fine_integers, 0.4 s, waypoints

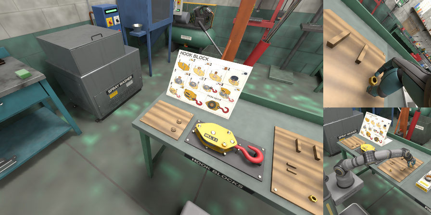R 580 -289 13, 0 0 -100, 95 -31 -1, 18, tips 12 18 105, 13 61 105, 6 36 62. Base. Camera 9 201 589, 61 38 -69, 53 -85 0
58008,-28877,1339,-25400,-18373,15,1819,1230,1794,10453,1261,6114,10495,571,3631,6169,0,0,0

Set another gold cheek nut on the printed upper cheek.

57839,-28984,1339,-25458,-18290,8,1097,1230,2294,10453,1261,5714,10495,571,3626,6118,7,-7,-1
